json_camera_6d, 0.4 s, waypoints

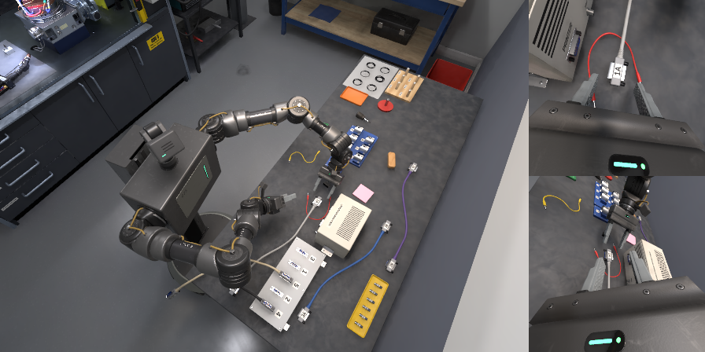R 106 88 1291, 78 -22 59, 59 -8 -81, 44. L 278 79 1447, -35 86 38, -82 -48 31, 64. Base. Camera 1332, -2 -52 -85
{"right": {"position": [0.106, 0.088, 1.291], "rotation": [-0.227, -0.971, -0.071, 0.587, -0.078, -0.806], "gripper": 0.044}, "left": {"position": [0.278, 0.079, 1.447], "rotation": [-0.450, 0.204, -0.869, -0.822, -0.476, 0.314], "gripper": 0.064}, "base": [0.000, 0.000, 0.000]}

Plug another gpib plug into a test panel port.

{"right": {"position": [0.106, 0.088, 1.291], "rotation": [-0.226, -0.971, -0.072, 0.587, -0.077, -0.806], "gripper": 0.044}, "left": {"position": [0.262, 0.118, 1.465], "rotation": [-0.450, 0.204, -0.869, -0.821, -0.476, 0.314], "gripper": 0.064}, "base": [0.000, 0.000, 0.000]}
